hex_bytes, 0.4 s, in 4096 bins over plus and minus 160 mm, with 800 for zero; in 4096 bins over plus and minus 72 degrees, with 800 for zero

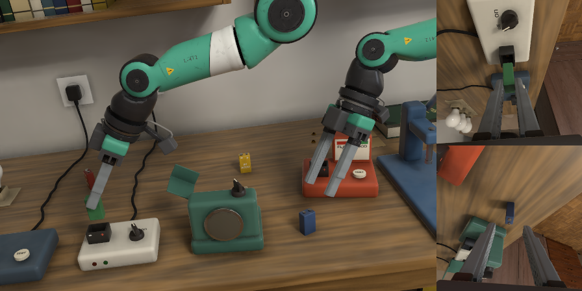R 134 429 684, -46 86 -24, 47 0 -88, 44. L -269 398 664, -53 85 -3, 5 0 -100, 16. Base. Camera 522, -5 44 90, 99 12 0

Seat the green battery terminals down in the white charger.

8008008008008008007408167FA87C800800800FFF800800800
